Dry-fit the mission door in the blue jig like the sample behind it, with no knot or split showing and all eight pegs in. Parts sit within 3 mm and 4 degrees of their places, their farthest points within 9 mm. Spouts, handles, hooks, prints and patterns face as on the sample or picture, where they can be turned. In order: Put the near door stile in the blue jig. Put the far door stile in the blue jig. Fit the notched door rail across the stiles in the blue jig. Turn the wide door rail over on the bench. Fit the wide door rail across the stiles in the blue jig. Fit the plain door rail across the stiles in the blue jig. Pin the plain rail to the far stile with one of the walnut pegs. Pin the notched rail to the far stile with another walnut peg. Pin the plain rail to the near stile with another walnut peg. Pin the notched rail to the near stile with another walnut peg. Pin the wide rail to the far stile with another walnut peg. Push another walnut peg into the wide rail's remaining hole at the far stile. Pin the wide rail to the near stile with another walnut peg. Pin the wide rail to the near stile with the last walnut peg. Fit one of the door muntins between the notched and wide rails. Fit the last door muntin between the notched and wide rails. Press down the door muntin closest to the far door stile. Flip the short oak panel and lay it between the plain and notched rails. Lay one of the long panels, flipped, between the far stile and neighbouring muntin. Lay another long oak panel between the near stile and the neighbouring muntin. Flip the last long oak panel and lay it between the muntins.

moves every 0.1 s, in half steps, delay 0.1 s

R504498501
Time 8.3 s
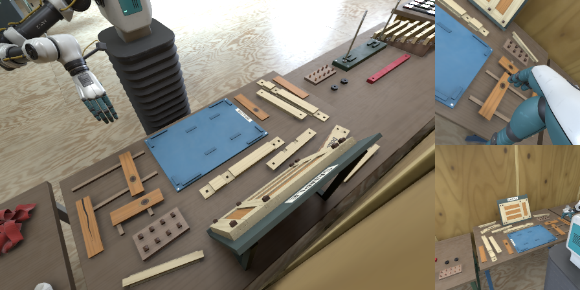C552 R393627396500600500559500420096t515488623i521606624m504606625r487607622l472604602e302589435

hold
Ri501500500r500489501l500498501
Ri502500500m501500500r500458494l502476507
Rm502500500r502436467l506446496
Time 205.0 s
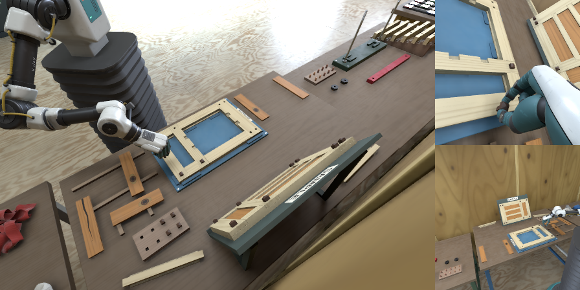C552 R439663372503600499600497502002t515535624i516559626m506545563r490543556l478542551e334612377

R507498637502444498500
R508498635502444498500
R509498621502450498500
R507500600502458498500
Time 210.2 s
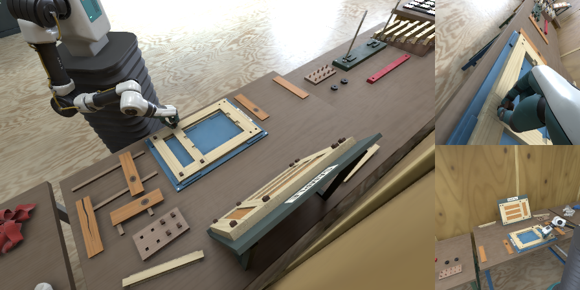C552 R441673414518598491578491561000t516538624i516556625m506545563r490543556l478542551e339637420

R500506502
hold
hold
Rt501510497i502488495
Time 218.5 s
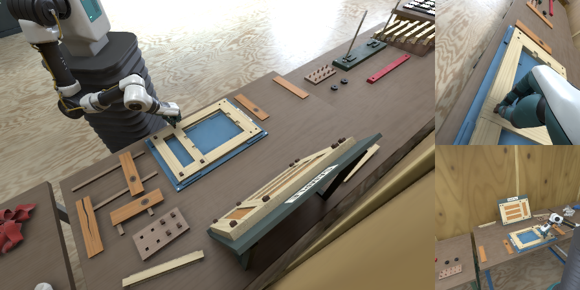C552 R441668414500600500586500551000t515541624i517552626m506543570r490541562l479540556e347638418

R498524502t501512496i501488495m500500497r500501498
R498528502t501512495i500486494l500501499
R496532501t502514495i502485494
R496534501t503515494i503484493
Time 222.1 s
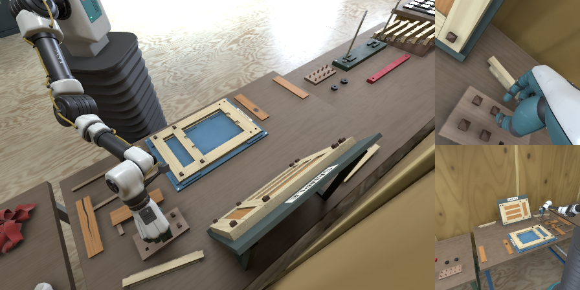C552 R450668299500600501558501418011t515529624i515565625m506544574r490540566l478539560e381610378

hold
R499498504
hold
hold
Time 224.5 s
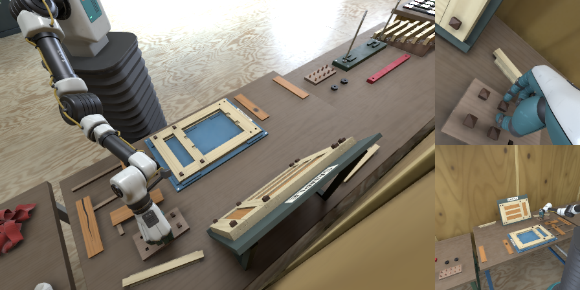C552 R449676300500600500558500418011t515529624i515565625m506544574r490540566l478539560e384610380

Ri500496500
Rt500504500i501495500
Rt500504500
Rt500504500i500497500
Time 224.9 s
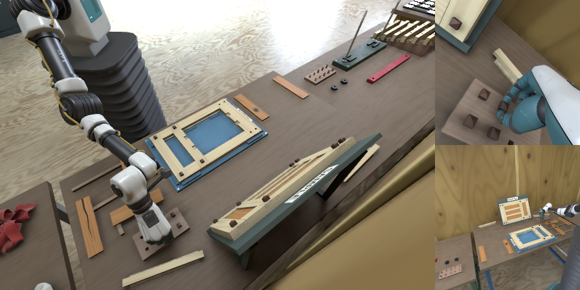C552 R449676300500600500558500418003t515534624i516561626m506544574r490540566l478539560e384610380

Rt500503499i500496499
Rt501508497i501491497m500500497r500500498l501501498
Rt501512495i502487495r500500497
Rm500500497l501501497
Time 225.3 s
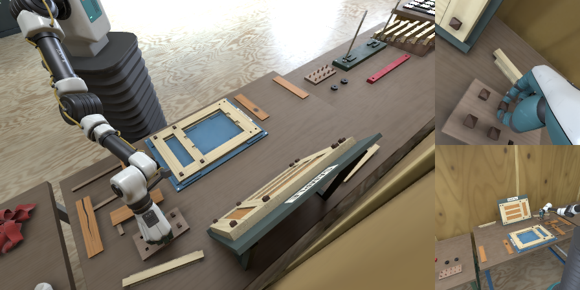C552 R449676300500600500558500418002t515535624i516559625m506544573r490540565l479539559e384610380

R497492503t501513496i502487496m500500497r500500497
R497484503i502488496m500500497r500500497l500500498
R495476503m500500497r500500497l500500498
R495470503m500500497r500500497l500500498
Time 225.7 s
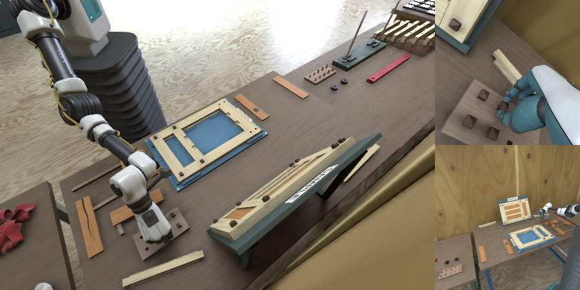C552 R449674299500600500558500418001t515535624i516559625m506544569r490540562l479540556e383611380

R497462505
R502446509500498500500m500500497r500501497l500501498
R513436523500492500500
R533438548500480500500m500500497l500501498
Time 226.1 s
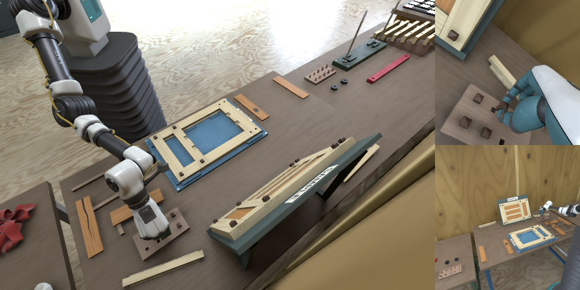C552 R450667300500600500559500419001t515535624i516559625m506544566r490540559l478541553e379611378

R552446573500468500500
R568450593500460500500m500501498r500501499l500501498
R575452604500456500500
R579450607498454498500
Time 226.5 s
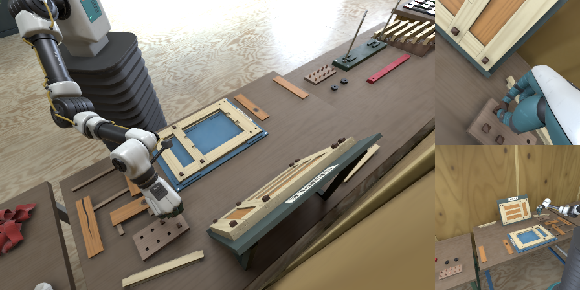C552 R460656315500600499575500434002t515535624i516559625m507545564r490541557l478542551e377612378

R579452605500454498500m500500499r499501499
R579450607500452498500
R577452607500454498500
R575452606500454498500
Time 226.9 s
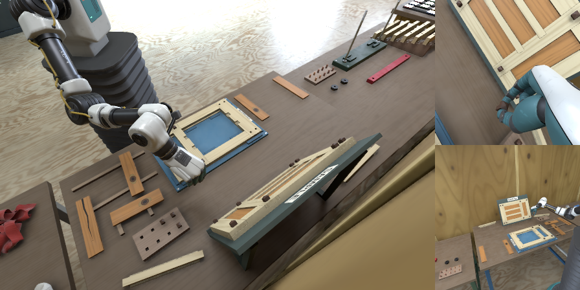C552 R478647338501600499593499464002t515535624i516559625m507545563r490542556l478542551e387615386

R577450607500454498500
R575450606500454498500
R577450607500454498500
R575452604500454498500
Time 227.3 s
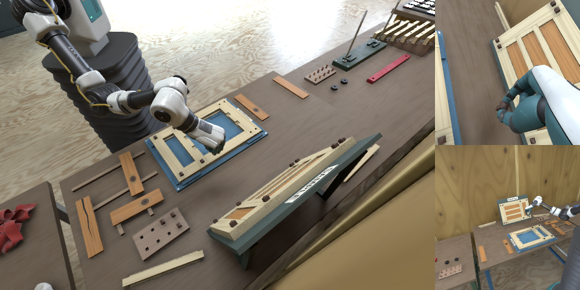C552 R491639357502600499600498491002t515535624i516559625m507545563r490542556l478542551e397614393

R577450607500454498500
R575450606500454498500
R575450606500454498500
R575450606500454498500
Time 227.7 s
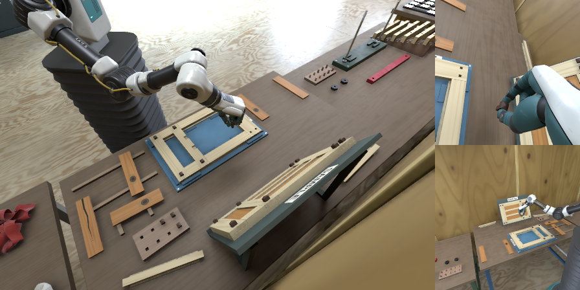C552 R507630377503600500597497523002t515535624i516559625m507545563r490542556l478542551e413606403

R571452606500456498500
R567454598500460498500
R554462581500466498500
R538470559500476498500
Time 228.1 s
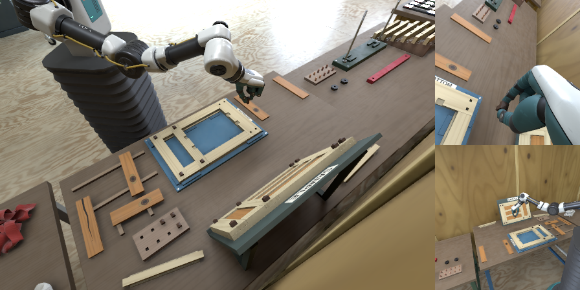C552 R521621397504600502587496550002t515535624i516559625m507545563r490542556l478542551e427590413

R521480535500486498500
R507490516
R499494506
hold
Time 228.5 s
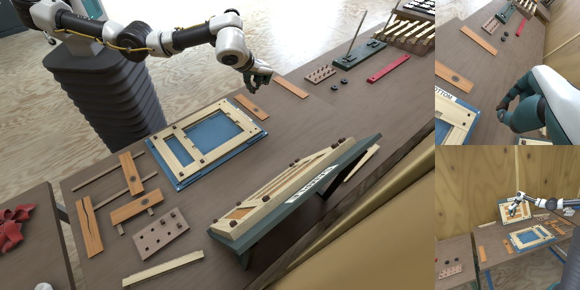C552 R525618403504600502582495558002t515535624i516559625m507545563r490542556l478542551e432578416

R497496503500500500500
hold
hold
hold
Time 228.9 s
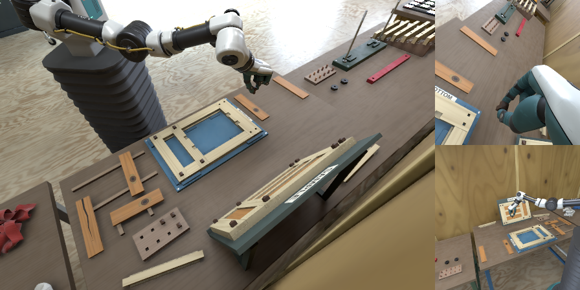C552 R526619403504600502582495558002t515535624i516559625m507545563r490542556l478542551e432577416

R495502503
R496512501e501508496
R498526502e503524497
R498538502e503542497
R497550503e503554497
